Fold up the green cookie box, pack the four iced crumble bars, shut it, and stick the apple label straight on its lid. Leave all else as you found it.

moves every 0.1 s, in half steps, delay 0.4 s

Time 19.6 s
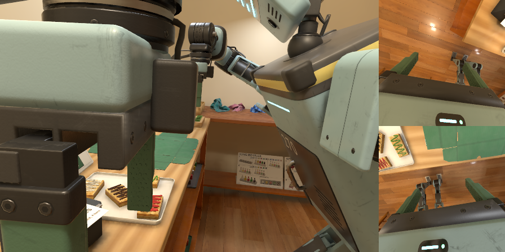C513 R509528453499600500505500600110e542489521 L492532283499600500504500600110e565462264

hold
B500499500
B500497500
B500493499
B500490498
B499486498
B499483498
B499480498
B499477497
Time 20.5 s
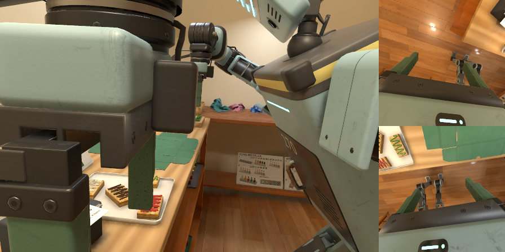C513 R510528454499600500505500600110e542489523 L492533285499600500504500600110e565462265

B499474496
B499472496
B499470496
B499467496
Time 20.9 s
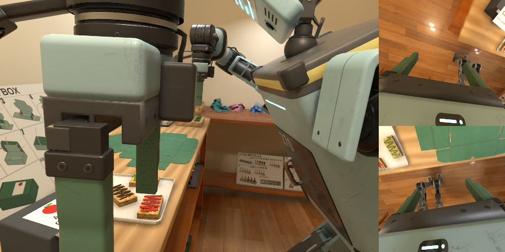C513 R511528462499600500506500600110e543489530 L492532292499600500505500600110e565462272

B499465496
B499464495
B499463495
B499462495
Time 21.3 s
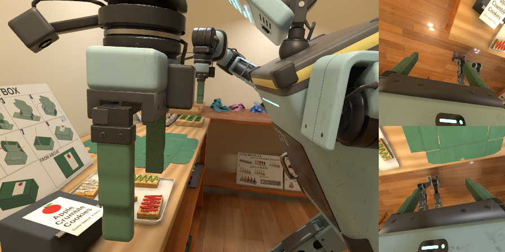C513 R513528475499600500507500600110e546489542 L492532306499600500506500600110e565462285

B498461495
B498460495
B499460495
B499460495
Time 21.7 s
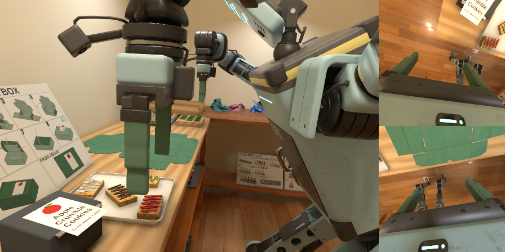C513 R515528491499600500508500600110e550489558 L492532323499600500508500600110e565462300

B498461494
B498462494
B499463495
B499464496
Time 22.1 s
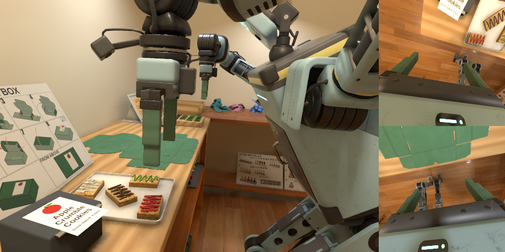C513 R518528509499600500510500600110e554489576 L493532341499600500509500600110e565462318

B499466496
B499468496
B499470496
B499472496
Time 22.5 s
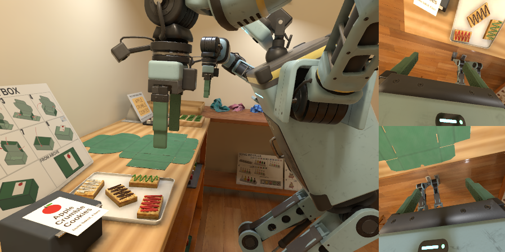C513 R522528527499600500511500599110e558489593 L493532359499600500511500599110e565462335

B499475496
B499478497
B499481498
B499484498
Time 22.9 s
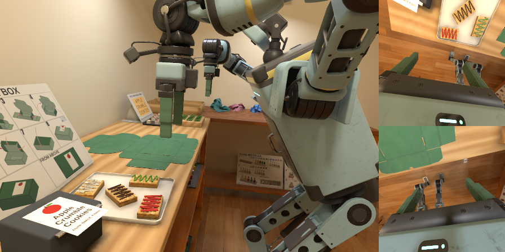C513 R525528542499600500513500599110e562489608 L494532375499600500512500599110e566462349

B500487498
B500490498
B500493499
hold
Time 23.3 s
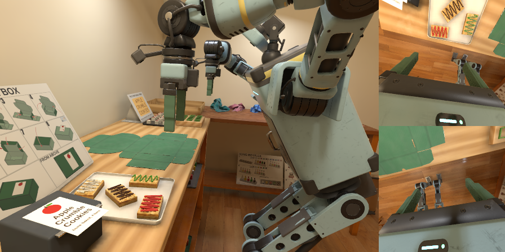C513 R527528553499600500514500599110e565489618 L495532385499600500513500599110e566462359

hold
hold
hold
hold
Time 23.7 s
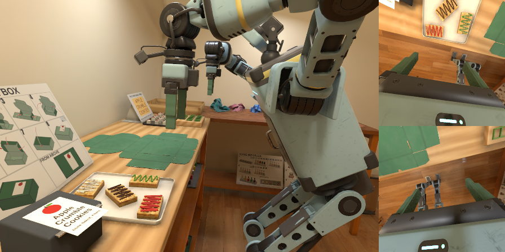C513 R528528558499600500514501599110e566489622 L495532390499600500513500599110e566462364

hold
hold
L500500496502498501500
L502500492504496502500
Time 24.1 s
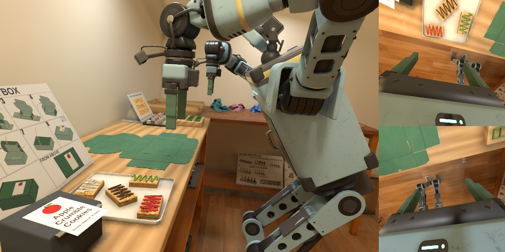C513 R528528557499600500514500599110e566489622 L495532390499600500513500599110e566462364

L502498490504494502500e511514485
L502498486505490504500e514520480
L501500483506488505500e517526477
L502502481509488504500e521532474
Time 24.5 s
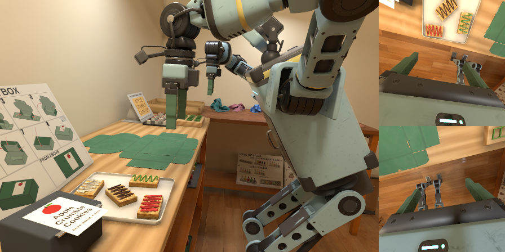C513 R528528557499600500514500599110e566489623 L495532390499600501513499599110e567462364

L503502479512486503500e520538472
L502504481513484506500e523542469
L501508483515484507500e520550467
L500512487515484505500e515558467
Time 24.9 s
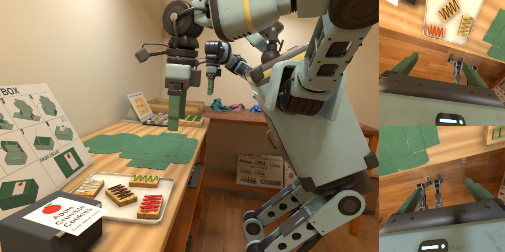C513 R528528557499600500514500599110e566489623 L496532387496600504506496600110e570466360

L496514489516484503500e510564469
L494516495519486502500e503570470
L489516504519488502500e497574472
L484518510519488502500e489576477
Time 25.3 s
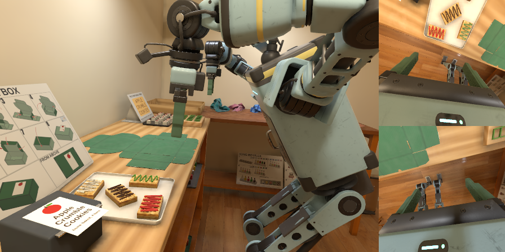C513 R528528557499600500514500599110e566489623 L496533383491599514496486599110e574476353

L480520519519490502500e482576483
L476518528517492501500e470574488
L469514538515496500500e457576493
L461512546514498502500e447570500
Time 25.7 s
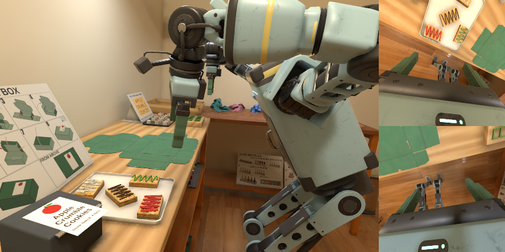C513 R528528557499600500514500599110e566489623 L495536382487596526486473595110e575490347

L453510553511500505500e439564509
L448506560506500505500e429560515
L443502566502502505500e421546523
L446506574501508503500e411536534
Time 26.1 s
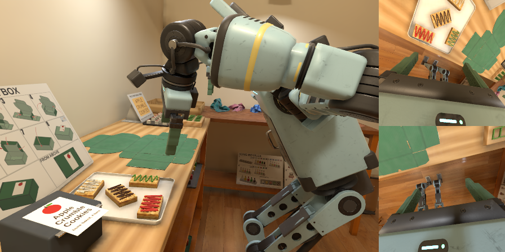C513 R528528557499600500514500599110e566489623 L489540388485592537481460590110e569507344

L450506583498512499500e408528541
L459510587496516494500e407514549
L470512588491518491500e411500553
L476510584487520490500e419490555
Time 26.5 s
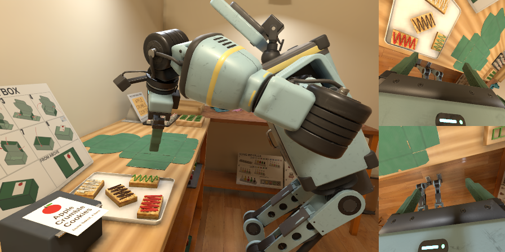C513 R528528557499600500514500599110e566488623 L479542401482589542482455587110e555519347

L481504579484520492500e425480558
L483500574483518494500e434474557
L487496567480518495500e439470560
L491492558477516498500e446464559
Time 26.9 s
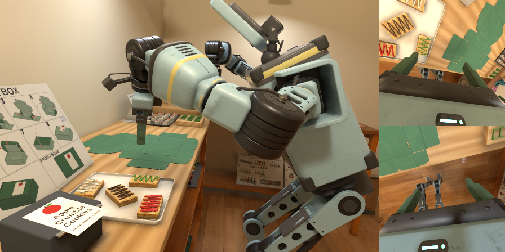C513 R528528557499600500514500599110e566489622 L470544419491591541491459591110e535523358

L492490551478512501500e454460556
L491486542479510501500e466458548
L493484534479510501500e473462545
L494486528481508502500e476466542
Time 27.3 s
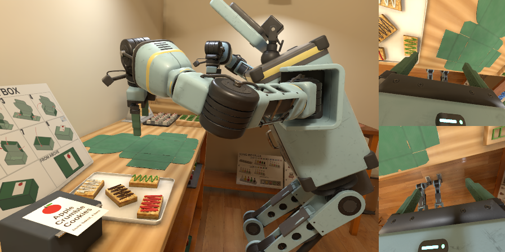C513 R528528557499600500514500599110e566489622 L466544435501596529502471596110e520518370

L496490522484506501500e481472535
L496486518486504502500e487474527
L497492512488502503500e492482523
L497494507e497484512
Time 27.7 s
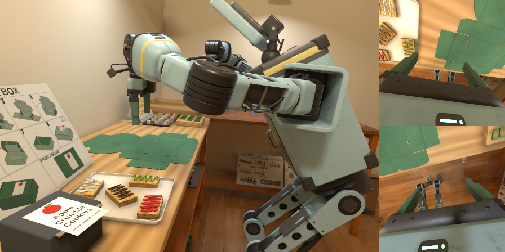C513 R528527557499600500514500599110e566488623 L464541445502599513511487599110e512509382

L498496504497500501500e500490504
Le499500502
hold
hold
